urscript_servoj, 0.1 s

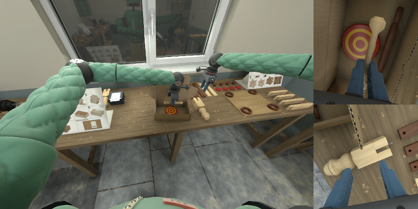R joints 105 55 -113 99 100 -74 -47, 805 -356 205, 1 9 -100, 100 -3 0, 44. L joints 90 17 -100 99 81 -79 -8, 729 -126 131, 10 0 -99, -99 3 -10, 8. Torso joints 718. Base. Head 0 43. Camera 149 -8 662, 72 0 -69, 0 -100 -1
servoj([1.8285, 0.9615, -1.9690, 1.7291, 1.7452, -1.2967, -0.8272]) # right
rq_move(154) # right
servoj([1.5629, 0.2901, -1.7530, 1.7338, 1.4183, -1.3750, -0.1356]) # left
rq_move(238) # left
set_torso([0.718])
set_base([0.000, 0.000, 0.0000])
set_head([0.0004, 0.7496])

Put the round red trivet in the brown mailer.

servoj([1.8285, 0.9607, -1.9691, 1.7301, 1.7440, -1.2959, -0.8243]) # right
rq_move(155) # right
servoj([1.5619, 0.2961, -1.7525, 1.7395, 1.4156, -1.3713, -0.1352]) # left
rq_move(254) # left
set_base([0.000, 0.000, -0.0011])
